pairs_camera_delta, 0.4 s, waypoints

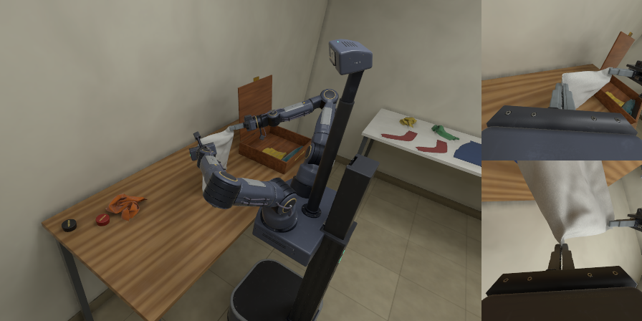R -47 -170 1521, -97 23 1, 7 33 -94, 3. L -186 -67 1352, -23 -29 93, 95 -27 15, 2. Base. Camera 1006, 11 -83 -55

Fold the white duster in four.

R: position x=-11 y=+4 z=-4 rotation rx=-1.1 ry=-13.3 rz=-3.2 grip=-3 | L: position x=-14 y=+5 z=-6 rotation rx=+3.7 ry=+11.2 rz=+6.5 grip=-2
